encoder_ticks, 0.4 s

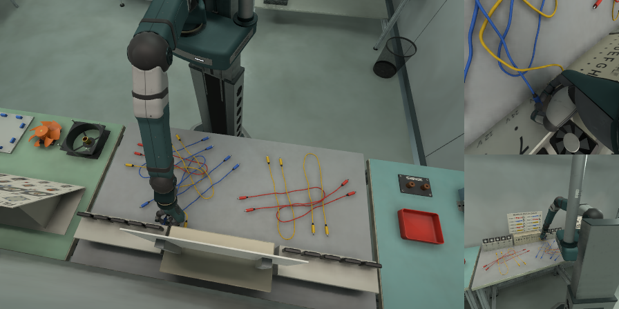R joints -23 75 74 4 -99, 673 226 45, 65 -37 -67, -16 79 -59, 2, tips 20 33 108, 19 55 110, 6 45 63. Torso joints 867. Base. Camera 684 533 943, -38 -22 -90, -48 88 -1
1782,2900,2889,2091,922,2,20,33,108,19,55,110,6,45,63,867,0,0,2048

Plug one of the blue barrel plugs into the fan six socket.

1785,2894,2898,2089,925,0,20,34,106,19,52,109,7,45,63,868,0,0,2048
